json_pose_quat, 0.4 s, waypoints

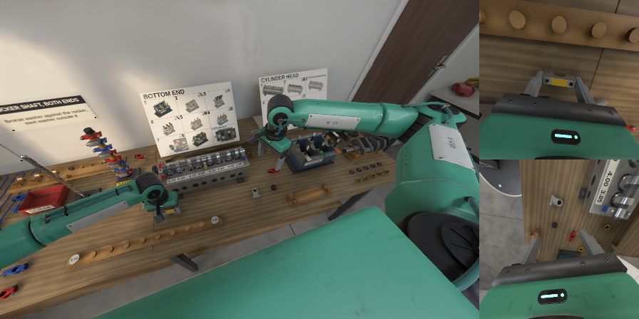R 469 -265 1018, 0 0 -100, 95 31 0, 84. L 488 162 816, 0 0 -100, 13 99 0, 63. Base. Camera 129 -26 1479, 62 -22 -76, -33 -94 0
{"right": {"position": [0.469, -0.265, 1.018], "rotation": [0.002, -0.587, -0.809, -0.001], "gripper": 0.084}, "left": {"position": [0.488, 0.162, 0.816], "rotation": [0.002, -0.066, -0.998, -0.001], "gripper": 0.063}, "base": [0.000, 0.000, 0.000]}

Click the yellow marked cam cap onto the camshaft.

{"right": {"rotation": [0.003, -0.551, -0.834, -0.001]}, "left": {"position": [0.490, 0.160, 0.844], "rotation": [0.001, -0.064, -0.998, -0.001], "gripper": 0.053}}
